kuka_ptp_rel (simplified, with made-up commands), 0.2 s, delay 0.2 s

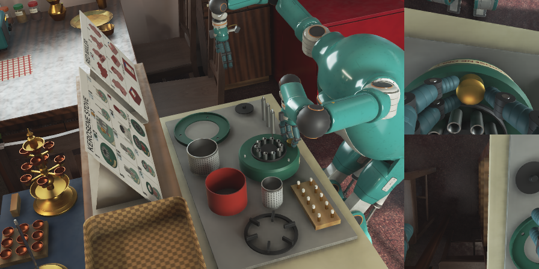R joints 112 113 -72 108 109 -96 -67, 418 -451 200, 0 0 -100, 0 100 0, 126, tips 0 -75 146, 12 74 147, -12 74 147. L joints 127 56 -84 136 -80 78 -160, 327 69 98, -1 0 -100, -8 100 0, 25, tips 0 22 146, 12 -21 147, -12 -19 147. Torso joints 360. Base. Camera 892 1426 1245, -14 -79 -60, -96 26 -11

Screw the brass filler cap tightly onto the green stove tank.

R: PTP_REL {A1 0.05, A2 0.02, A3 0.05, A4 -0.04, A5 0.02, A6 -0.07, A7 -0.02}
L: PTP_REL {A1 2.66, A2 0.15, A3 -1.39, A4 -0.01, A5 1.69, A6 -1.11, A7 17.25}
L: GRIP(35.3)
L: SET_thumb({thumb_x 0.0, thumb_y 1.7, thumb_z 0.1})
L: SET_index({index_x 0.0, index_y -1.7, index_z 0.1})
L: SET_middle({middle_x 0.0, middle_y -3.7, middle_z 0.1})
